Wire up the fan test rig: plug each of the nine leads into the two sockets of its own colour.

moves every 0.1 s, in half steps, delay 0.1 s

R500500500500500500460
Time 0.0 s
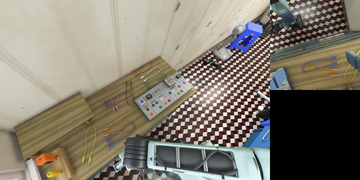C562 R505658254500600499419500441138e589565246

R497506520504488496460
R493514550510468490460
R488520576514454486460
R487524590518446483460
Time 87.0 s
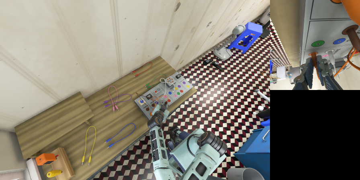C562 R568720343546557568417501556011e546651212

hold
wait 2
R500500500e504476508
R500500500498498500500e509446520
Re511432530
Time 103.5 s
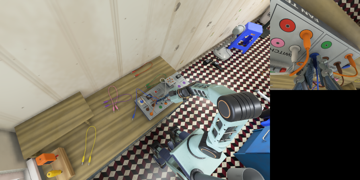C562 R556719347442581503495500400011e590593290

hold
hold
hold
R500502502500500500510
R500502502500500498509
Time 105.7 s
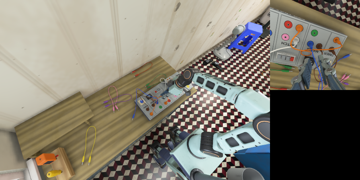C562 R555691346473596500466491406020e610588274

R401482483489546468500
R391492479489550478500e384526513
R387500479488554488500e392532509
R395510483480552495500e395544523
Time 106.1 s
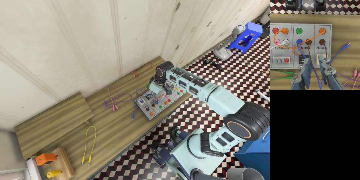C562 R537687343496600497439495421020e588591278

R408518489468548495500
R418532494458544493500
R430546498454538491500
R446562500450536487500
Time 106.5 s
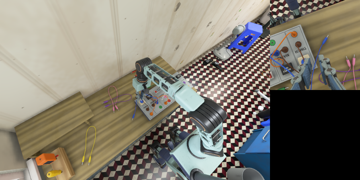C562 R513690339500597476412489454020e564604286

R462574503450536485500
R474582505454536483500
R482588503457536479500
R488586498465530481500
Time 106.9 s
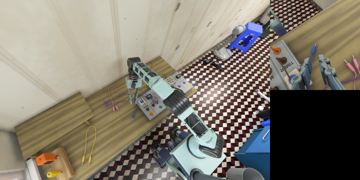C562 R504705339501582443402490483020e550626307

R494570496480520487500
R498542494492512492500
R500518498
R500502500
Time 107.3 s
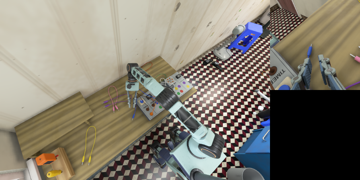C562 R502720338500570429400500500020e546642317

R500500500
hold
R506506488500508500500
R513516470500522500500e501456468
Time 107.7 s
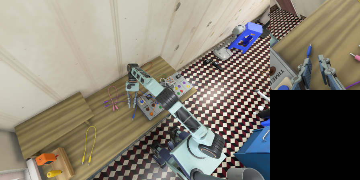C562 R502721338499570429400500501020e546642317

R521524457500530502500e505444460
R523528455500534500500
R519528461500530500500
R511528468500522500500
